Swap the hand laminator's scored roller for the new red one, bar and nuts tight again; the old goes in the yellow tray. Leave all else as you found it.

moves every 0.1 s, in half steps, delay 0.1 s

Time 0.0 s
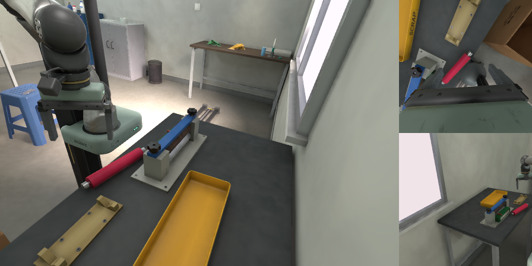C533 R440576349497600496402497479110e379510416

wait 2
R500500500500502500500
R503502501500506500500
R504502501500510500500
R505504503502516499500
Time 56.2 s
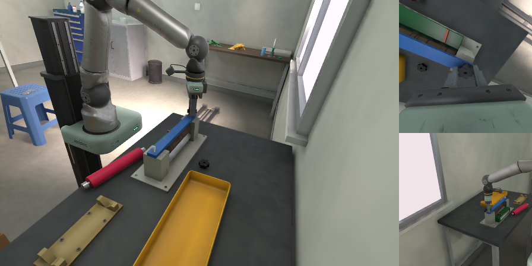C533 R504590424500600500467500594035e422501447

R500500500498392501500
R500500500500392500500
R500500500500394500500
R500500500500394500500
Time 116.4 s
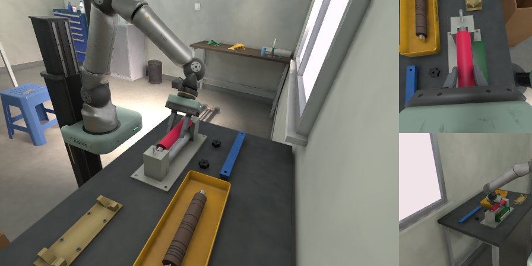C533 R491597392479584449407500538037e428503446

R501528502
R501520502
R500510500
R500502500
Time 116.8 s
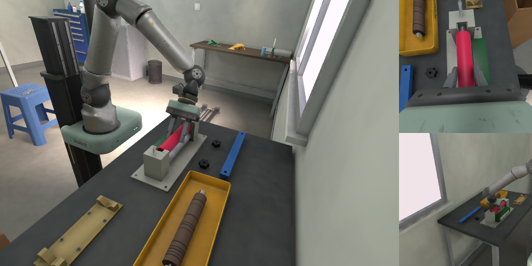C533 R491603392478582447407500538037e432505445

hold
hold
R500502500500500500519
hold
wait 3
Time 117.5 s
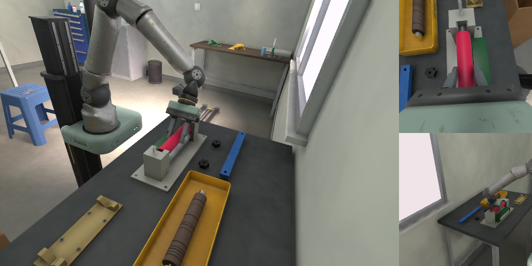C533 R491603392478582446407500538045e432505445

hold
R500486500
R500462500
R503438501
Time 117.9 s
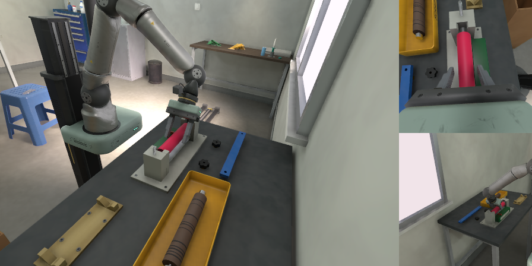C533 R491601392478582446407500538056e432505445

R511420501498500501500
R532422500496500501500
R561444501494500502500
R587470502492500502500
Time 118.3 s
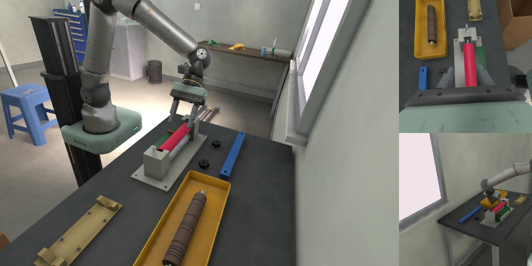C533 R498584392478580445407500538056e430504447

R595488501493500504500
R597498501491500505503
R597500501490500503500
R597500503490500503500
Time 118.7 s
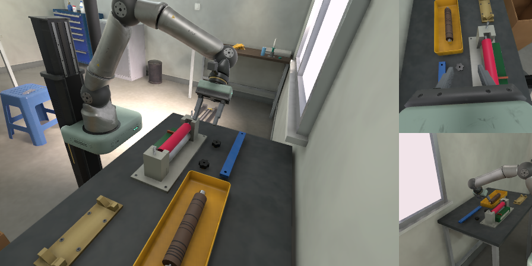C533 R517582392475576441407499538059e444510444

R597500501490500503500
R590512501492500502500
R582530501492498501500
R561544501494498500500
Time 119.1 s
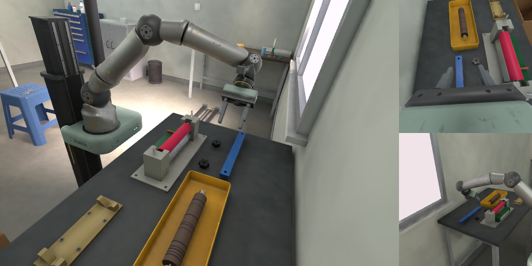C533 R540585392473572436407500538059e467528443

R532550500
R508538499
R500520500
R500504500500500500500
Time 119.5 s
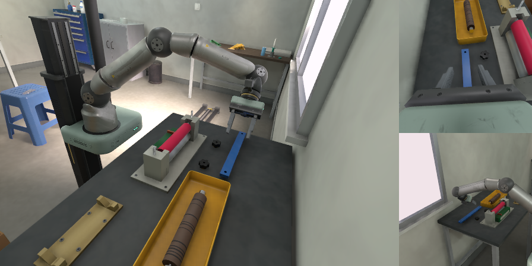C533 R544593392473571435407500538059e472533443

hold
hold
hold
R503528510500500500497
R507558517500500500492
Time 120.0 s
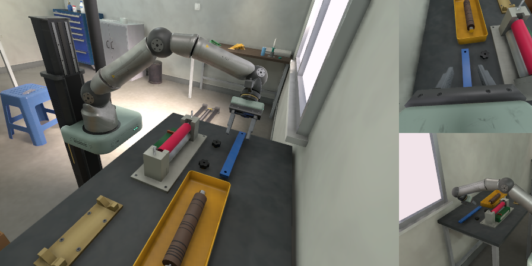C533 R544593392473571435407500538059e472534444

R510580524
R510586524
R508574518
R503552510
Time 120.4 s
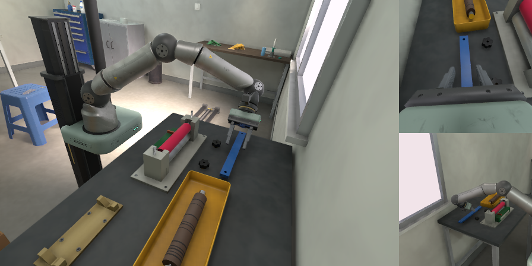C533 R546611397473571435407500538051e477540445

R499526504
hold
hold
R500500500500500500460
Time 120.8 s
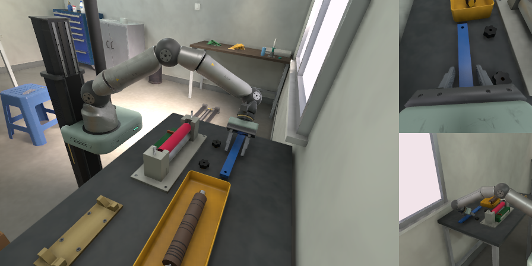C533 R546616398473571435407500538051e478541445

R500500500500500500460
R500500500500500500460
R500500500500500500490
R500500500500500500490
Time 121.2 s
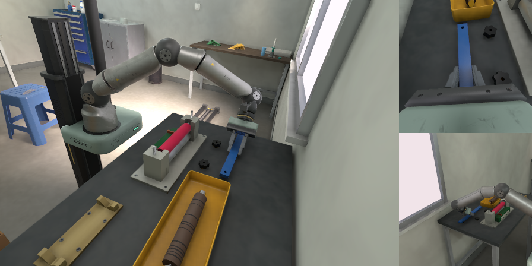C533 R546616398473571435407500538030e478541445

R500500500500500500490
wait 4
R502482499
R502460499
R500432500
R498412501
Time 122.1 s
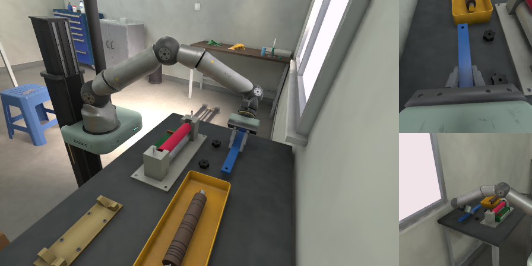C533 R546610398473571435407500538030e477540445

R494400500
R487400498
R463414495
R437432493
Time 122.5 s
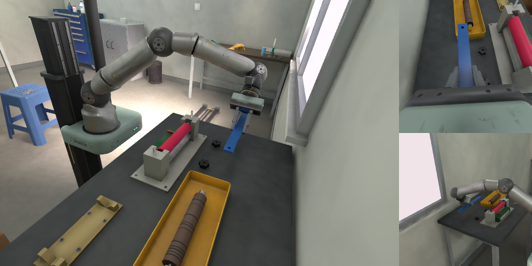C533 R542587397473571435407500538030e469530446

R417456489
R405480486
R401494485
R400498488
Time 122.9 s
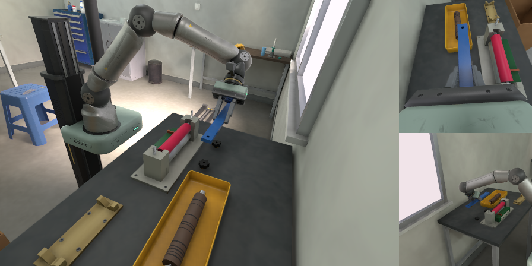C533 R525581395474571434407500537030e456518447

R400500488
R400498488
R402500489
R410504489
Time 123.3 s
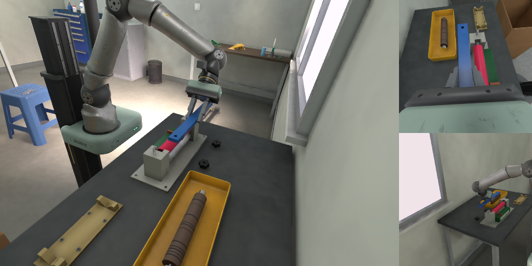C533 R503582393474571434407500538030e438507448

R439520492
R470532497
R489524499
hold
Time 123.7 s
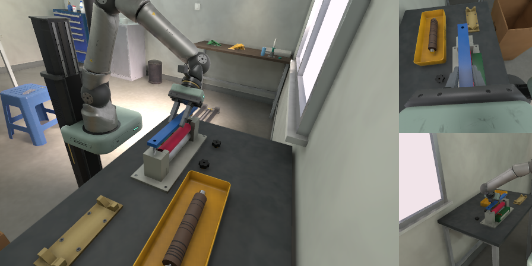C533 R491587391473571435407500538030e429503449

hold
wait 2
R500502500
R500504500
R500504500
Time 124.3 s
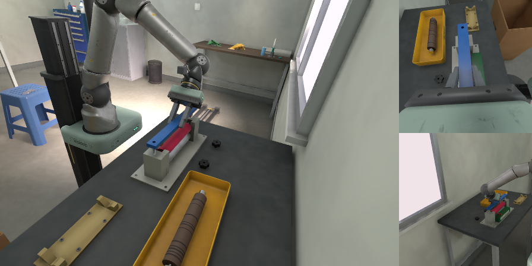C533 R491587391473571435407500538030e429503449

R500504500
R500506500
R500506500
R501504502
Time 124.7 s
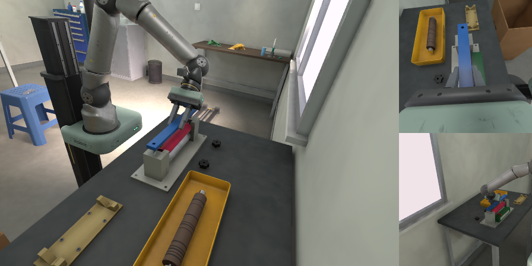C533 R491589391473571435407500538030e430504449

hold
hold
R500498500
R500500500
R500512500
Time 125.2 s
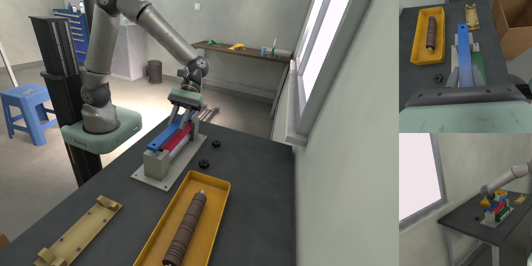C533 R491589391473571435407500538030e430504449

R500524500
R500526500
R500520500
R501512502
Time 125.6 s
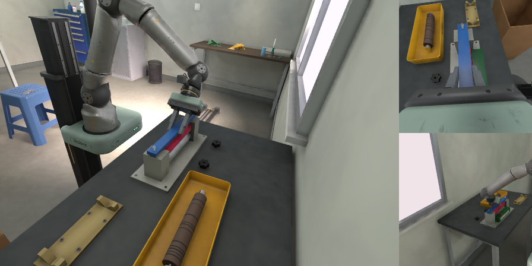C533 R491594391473571435407500538030e432504449

hold
hold
hold
R500502500500500500524
hold
